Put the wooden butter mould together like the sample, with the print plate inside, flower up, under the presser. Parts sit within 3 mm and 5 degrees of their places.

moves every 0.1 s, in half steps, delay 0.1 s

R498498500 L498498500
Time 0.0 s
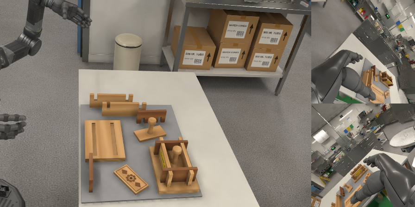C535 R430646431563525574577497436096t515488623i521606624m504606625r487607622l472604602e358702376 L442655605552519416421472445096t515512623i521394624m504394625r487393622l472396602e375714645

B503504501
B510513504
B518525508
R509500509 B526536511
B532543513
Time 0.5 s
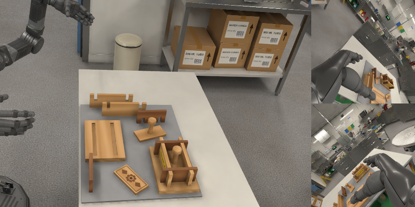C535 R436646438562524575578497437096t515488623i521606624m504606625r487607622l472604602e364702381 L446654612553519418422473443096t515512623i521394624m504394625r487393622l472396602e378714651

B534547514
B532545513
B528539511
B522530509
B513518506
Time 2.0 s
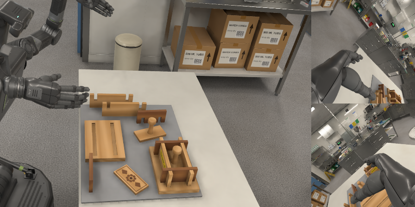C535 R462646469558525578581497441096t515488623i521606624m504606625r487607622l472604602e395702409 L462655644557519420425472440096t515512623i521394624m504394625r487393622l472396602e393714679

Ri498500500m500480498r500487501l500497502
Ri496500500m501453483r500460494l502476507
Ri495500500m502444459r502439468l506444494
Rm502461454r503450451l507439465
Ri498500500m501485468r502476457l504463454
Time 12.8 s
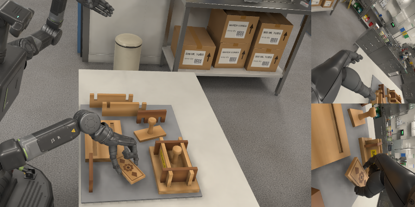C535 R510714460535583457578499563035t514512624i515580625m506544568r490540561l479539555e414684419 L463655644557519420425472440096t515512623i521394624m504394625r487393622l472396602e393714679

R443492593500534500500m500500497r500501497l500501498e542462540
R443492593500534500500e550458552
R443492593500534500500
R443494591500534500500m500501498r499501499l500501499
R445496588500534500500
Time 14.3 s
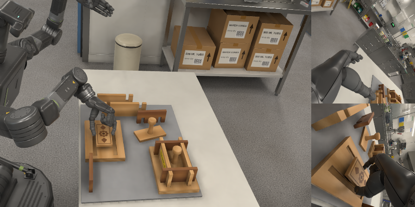C535 R487716498511583445598499519035t515512624i515580625m506545563r490543556l478542551e435670443 L463655644557519420425472440096t515512623i521394624m504394625r487393622l472396602e393714679

R500510498
hold
R498502498
hold
hold
hold
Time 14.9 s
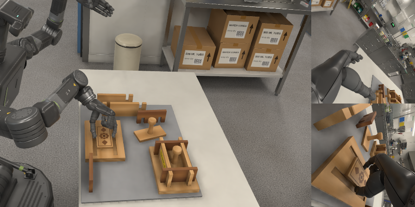C535 R487719499511583446598499519037t514511624i515581626m506545563r490543556l478542551e436671444 L463655644557519420425472440096t515512623i521394624m504394625r487393622l472396602e393714679

Rt500506500i500494500
Rt500499500i500499500
Ri500501500
Rt500499500i500502500
Rt500498500i500502500
Rt500497500i500503500
Rt500496500i500505500m500499504r500498504l501498502
Rt501497500i500504500m500499506r500499503l501498503
Rm500500506r500498507l501498506
Rm500500506r500500504
R498488498m500500505r500500504l500499503
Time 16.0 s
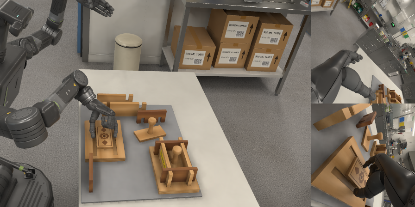C535 R487719499511583446598499519044t514506624i515587626m506544568r490542560l479540554e436671444 L463655644557519420425472440096t515512623i521394624m504394625r487393622l472396602e393714679

R498468498m500499504r500500502l500500502
R498452498r500500502l500500502
R498448498m500500501
R498462498r500499501
R498480498r500499501
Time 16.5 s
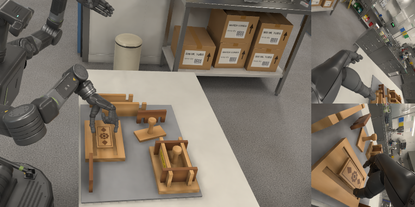C535 R487710498511583446598499519044t515506624i515587626m506543574r490541565l478539559e434668444 L463655644557519420425472440096t515512623i521394624m504394625r487393622l472396602e393714679

hold
Rr500500501
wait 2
Rt500498500i501503500m500500504
Rt500493500i504509500m499502521
Rt500487500i506512500m499523542
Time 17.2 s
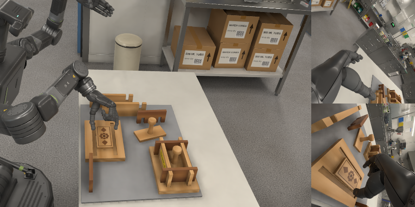C535 R487709498511583446598499519045t515506624i515588626m506543575r490541566l478539559e434667444 L463655644557519420425472440096t515512623i521394624m504394625r487393622l472396602e393714679

Rt500485499i506512500m500555545
Rt500489498i505507499m501553528
Ri503506498m501538508
Ri502504499m501517500
hold
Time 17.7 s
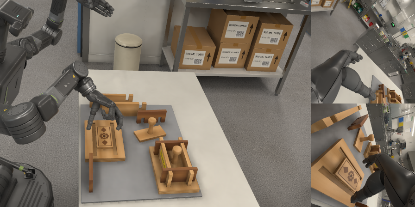C535 R487709498511583446598499519096t515489623i523603625m506598626r490541566l478539559e434667444 L463655644557519420425472440096t515512623i521394624m504394625r487393622l472396602e393714679

hold
hold
hold
R498474500t500506502i500498501m500499500
R498452502500498500500t500513502i500493502m500493500e490476504
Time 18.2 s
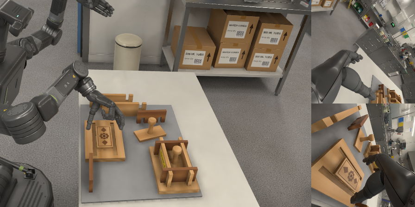C535 R487709498511583446598499519096t515488623i524606624m506606626r490541566l478539559e434667444 L463655644557519420425472440096t515512623i521394624m504394625r487393622l472396602e393714679

R496450518500484500500t500516501i500489501m500489500
R494464536500470500500i500488500m500489500
R494478546500460500500t500509499i500490499m500489499
R494490546500458500500t500511500i500490500m500488500
R494498546500458500500t500515500i500487500m500488500
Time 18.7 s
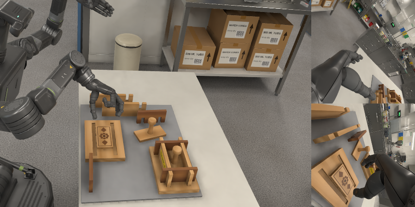C535 R487700506522583449592500540068t515507624i524590625m506591625r490541566l478539559e433664445 L463655644557519420425472440096t515512623i521394624m504394625r487393622l472396602e393714679

R494500546502458500500t500514500i500488500m500488500
R496498546502458500500t500510500i500488500m500488500e502506500
R496498546500458500500t500508500i500488500m500488500
R496496546500458500500t500499500i500499500m500499500
R494498546502458500500t500505499i499497499m500498499r500500499l500500499
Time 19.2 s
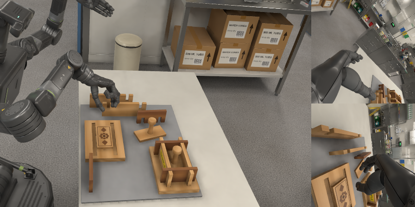C535 R487700519539583460571500570032t515524624i524571626m506572625r490541566l478539559e434666444 L463655644557519420425472440096t515512623i521394624m504394625r487393622l472396602e393714679

R496498546502458500500t500502500i500497500m500496500r500499500l501500500
R496500546502458500500t500502500i500497500m500497500
R496498546500458500500t501504499i500496499m500496499r500500498l500500499
R496498544500458500500t500499500i499500500m500500501r500501500l500500501
R496498544500460500500t500503500i500499500m500498500l500500501
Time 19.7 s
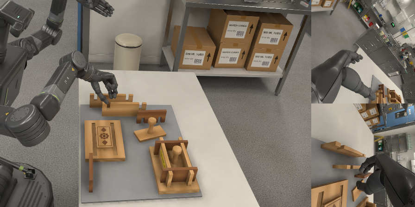C535 R487700532550583477541500591026t515527624i524568625m506569625r490540565l479539559e436670445 L463655644557519420425472440096t515512623i521394624m504394625r487393622l472396602e393714679

R496500544502460502500t500499501i500500501r500500501e514514512
R498498544502458502500t500502500
R498498544500458500500t500499500
R498500544500458500500t500499500
R498500544500460500500
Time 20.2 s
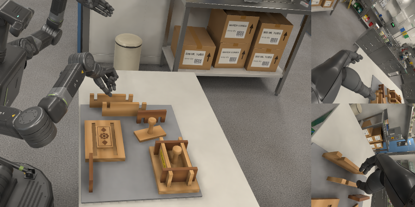C535 R487700545554584497506500600025t515528624i523568626m506567625r490540566l479539560e440674448 L463655644557519420425472440096t515512623i521394624m504394625r487393622l472396602e393714679

R498508536502466500500
R498514524502476500500
R498512510500488500500
hold
hold
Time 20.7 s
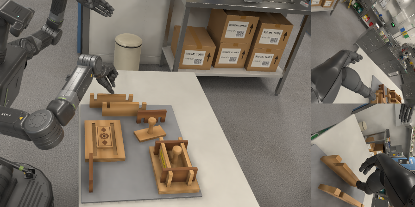C535 R487702552553584509484500599026t515527624i523568626m506567625r490540566l479539560e445680453 L463655644557519420425472440096t515512623i521394624m504394625r487393622l472396602e393714679

hold
R498512498500498498500
R496528496
R496536496
R498534498e500512494
R498530498
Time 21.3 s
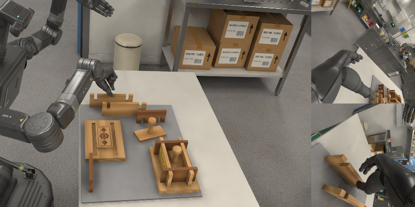C535 R487707552554584509483500599026t515527624i523568626m506567625r490540566l479539560e445683452 L463655644557519420425472440096t515512623i521394624m504394625r487393622l472396602e393714679

R498524498
R498512498
R498504498
hold
hold
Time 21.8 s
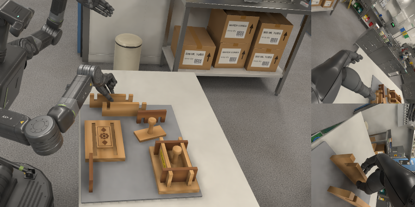C535 R487713552554584509483500599026t515527624i523568626m506567625r490540566l479539560e445685451 L463655644557519420425472440096t515512623i521394624m504394625r487393622l472396602e393714679

Rt500504500i500494500m500496500
hold
Rt500504500i500494499m500496500
Rt500504500i500494499m500496500
Ri500495500m500496500
Rt500504500m500496500
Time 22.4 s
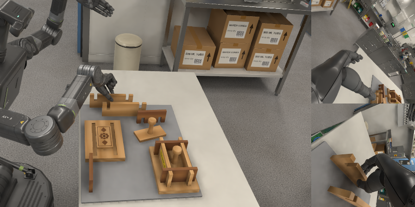C535 R487713552554584509483500599015t515531624i523560625m506563625r490540566l479539560e445685451 L463655644557519420425472440096t515512623i521394624m504394625r487393622l472396602e393714679

Rt500504500i500498500m500496500
Rt500501500m500501500
Rt500505498i499497499m500499499r500500499l500500499
Rt501506498i499496499m500498499r500500497l501500497
R498486498t501507498i499495499m500497499
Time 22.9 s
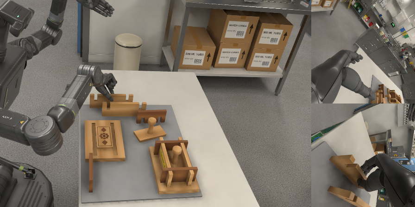C535 R487712552554584509483500599010t515534624i524558626m506559625r490540566l479539560e445685451 L463655644557519420425472440096t515512623i521394624m504394625r487393622l472396602e393714679

R498466498r500500497l501500497
R498442498r500500497l500500497
R498426496
R498422488500508500500r500500497l500500498
R502428476500522500500e484454496
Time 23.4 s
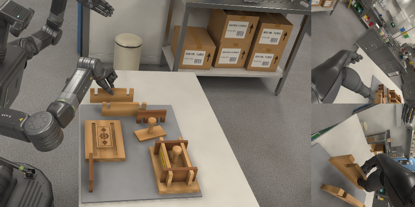C535 R487703552554584509483500599009t515534624i523557626m506559625r490540561l479539555e445681453 L463655644557519420425472440096t515512623i521394624m504394625r487393622l472396602e393714679

R504446464500532500500r500501498l500501498e478452488
R506466458500536498500e478460486
R506484456500538498500e478472480
R506490456500540498500r499501499l500501499
R506496456500540500500
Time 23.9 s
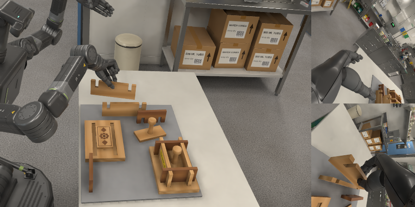C535 R488691543555584495509500600009t515534624i523557626m506559625r491541558l479540553e440670450 L463655644557519420425472440096t515512623i521394624m504394625r487393622l472396602e393713679

R506498456500540500500
R508498456500538500500
R506496456500538498500
R508498454500540500500
R506498454500540500500e488480500
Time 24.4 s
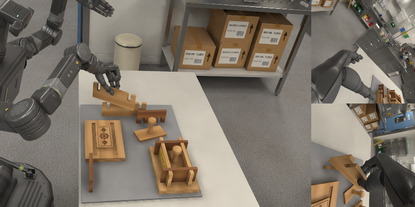C535 R490691532550583477542500591009t515534624i523557626m506559625r490542558l478541552e436666447 L463655644557519420425472440096t515512623i521394624m504394625r487393622l472396602e393714679

R508498454500540500500e488478502
R508496456498538498500
R508496456498538498500
R508498456500540500500
R508498456500540500500
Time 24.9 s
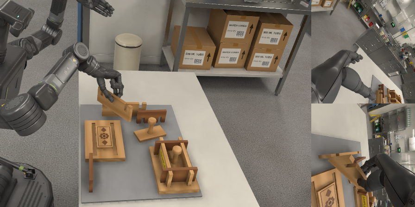C535 R492691520539583461571500571009t515534624i523557626m506559625r490542558l478541552e433662447 L463655644557519420425472440096t515512623i521394624m504394625r487393622l472396602e393714679

R508496454500540500500
R508498454500540500500
R508500454500538500500e498488510
R508508456498538500500e498488510
R508516456498538498500
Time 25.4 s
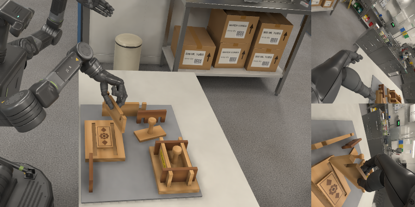C535 R494692508523584450591500542009t515534624i523557626m506559625r490542558l478541552e433660448 L463655644557519420425472440096t515512623i521394624m504394625r487393622l472396602e393714679

R508528462500532498500
R506542470500524500500
R502546480500514500500
R498542492
R498528498
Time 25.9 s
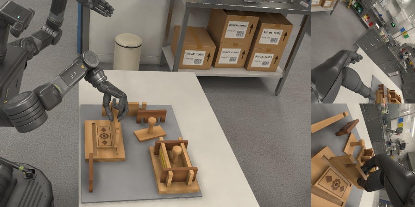C535 R496700500511583446598500519009t515534624i523557626m506559625r490542558l478541552e434662449 L463655644557519420425472440096t515512623i521394624m504394625r487393622l472396602e393714679

R498512498
R498502498
hold
hold
R500498500502502498500
R502500500504502494500
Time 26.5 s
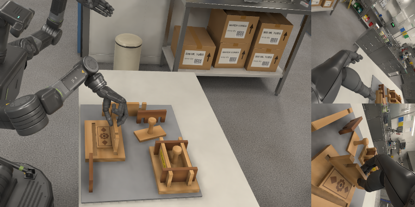C535 R496704500511583445598500518009t515534624i523557626m506559625r490542558l478541552e435663448 L463655644557519420425472440096t515512623i521394624m504394625r487393622l472396602e393714679

R502500500504502492500
R500502498504502494500
R500504498502502496500
R498508498
R494506500498500498500
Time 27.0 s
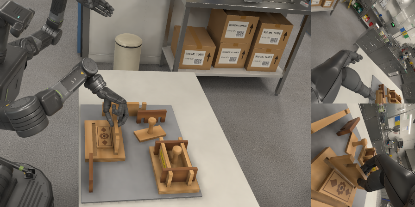C535 R497705500513584448599495516009t515534624i523557626m506559625r490542558l478541552e435664448 L463655644557519420425472440096t515512623i521394624m504394625r487393622l472396602e393714679

R492504500
R492500500498500500500
R494502500498500500500
R496504500
R498506500498500500500
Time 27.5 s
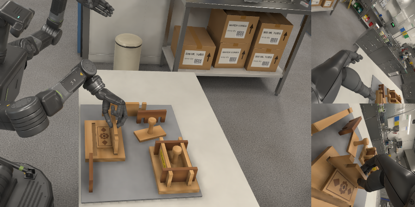C535 R496707500514583446598494516009t515534624i523557626m506559625r490542558l478541552e436665448 L463655644557519420425472440096t515512623i521394624m504394625r487393622l472396602e393714679

R498504502
R496504504
R496504500502500500500
R498504496504500500500
R500504494506500500500e496500494
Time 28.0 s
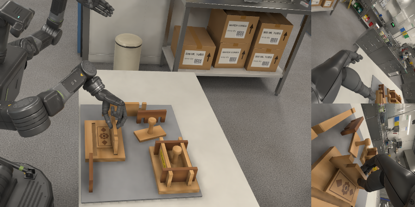C535 R495708501514583446598494516009t515534624i523557626m506558625r490542558l478541552e436665449 L463655644557519420425472440096t515512623i521394624m504394625r487393622l472396602e393714679

R498504496506500500500i499495498r500501500
hold
R498500498
hold
hold
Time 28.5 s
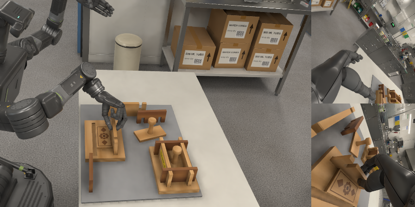C535 R496710500514585448598494516008t515534624i523557626m506558625r490542558l478541552e436665447 L463655644557519420425472440096t515512623i521394624m504394625r487393622l472396602e393714679

hold
Rt501503499i500498499m500499500
Rt501500500i500500501m500499500
Rt500499500i500501500m500501500
Rt500498500i500502500m500502500
Rt500498500i500502499m500503500
Rt500497500i500503500m500503500
Rt500494500i500508500m500506500r500499502l500499502
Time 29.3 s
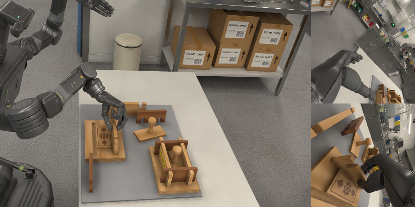C535 R496710501514585448598494516014t515532624i523559625m506561625r490542558l478541552e436666447 L463655644557519420425472440096t515512623i521394624m504394625r487393622l472396602e393714679

Rr500499505l500499504
Rm500504500r500500504l500499503
Rr500500504l501498503
Rl501499503
Rr500500502
R498486498r500500502
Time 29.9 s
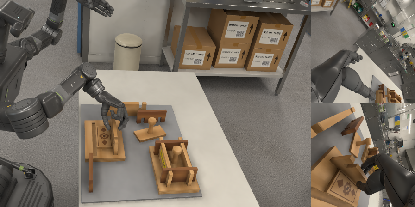C535 R496710500514585448598494516026t515526624i523567626m506567625r490541563l479538557e436666447 L463655644557519420425472440096t515512623i521394624m504394625r487393622l472396602e393714679

R498466498l500500502
R498452504502492500500r500499501
R498448516502480502500r500499501
R500460524500468504500
R500478530500462504500
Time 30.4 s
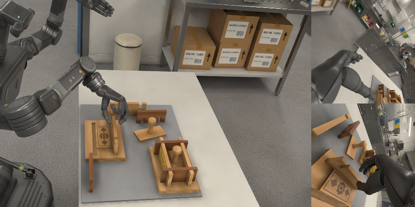C535 R496702502516585450597495522026t515526624i523567626m506567625r490541566l478539560e434663447 L463655644557519420425472440096t515512623i521394624m504394625r487393622l472396602e393714679

R500494530502460504500e496506490
R502498532502460504500
R502498530502460504500
R500498530502460504500
R500498530502460504500
